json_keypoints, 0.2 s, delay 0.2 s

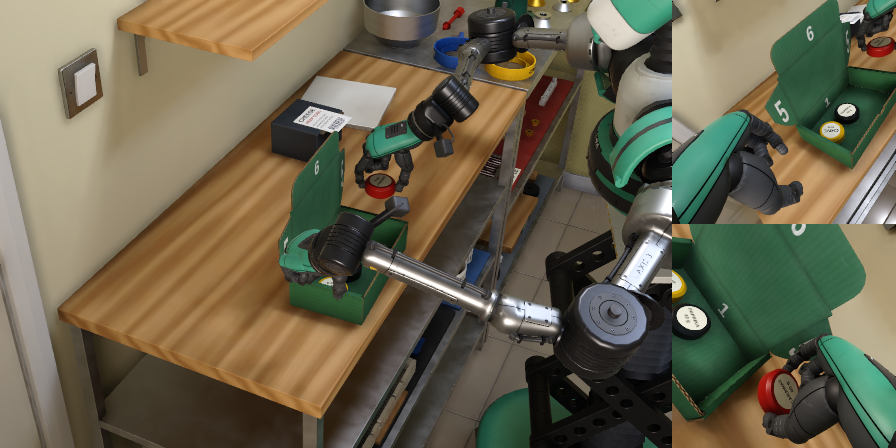R 483 -44 946, 8 -15 -99, 99 9 7, 33, tips 15 14 124, 15 79 125, 6 45 63, -10 43 56, -22 42 51. L 536 301 993, -13 -25 -96, -72 69 -8, 22, tips 15 -21 124, 15 -73 125, 7 -43 74, -10 -40 66, -22 -39 60. Base. Camera 407 1336 1863, 9 -80 -59, -99 -13 2
{"right": {"points": [473.1, -25.9, 1064.1, 456.3, -45.8, 944.0, 509.0, -41.2, 947.6], "thumb": [14.9, 13.8, 124.1], "index": [14.6, 79.0, 125.0], "middle": [6.3, 44.8, 62.6], "ring": [-10.0, 43.1, 55.8], "little": [-21.7, 41.6, 51.3]}, "left": {"points": [550.8, 330.7, 1108.0, 520.7, 315.6, 990.9, 550.8, 286.9, 994.3], "thumb": [15.2, -21.4, 124.4], "index": [15.3, -72.9, 125.3], "middle": [6.5, -43.5, 73.9], "ring": [-9.7, -40.1, 66.1], "little": [-21.7, -39.2, 59.8]}, "base": [0.0, 0.0, 0.000]}

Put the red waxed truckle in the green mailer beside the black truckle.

{"right": {"points": [500.2, 52.6, 1042.1, 491.6, 33.7, 922.4, 528.9, 37.2, 925.1], "thumb": [15.3, 27.6, 122.4], "index": [15.9, 65.2, 123.4], "middle": [6.3, 44.8, 62.5], "ring": [-10.1, 43.4, 55.6], "little": [-21.0, 40.7, 52.1]}, "left": {"points": [550.3, 330.7, 1108.0, 520.3, 315.4, 990.9, 550.3, 286.8, 994.4], "thumb": [15.3, -22.0, 124.2], "index": [15.2, -73.4, 125.4], "middle": [6.5, -43.5, 74.1], "ring": [-9.8, -40.1, 65.6], "little": [-21.6, -39.3, 59.9]}, "base": [0.0, -0.1, 0.000]}
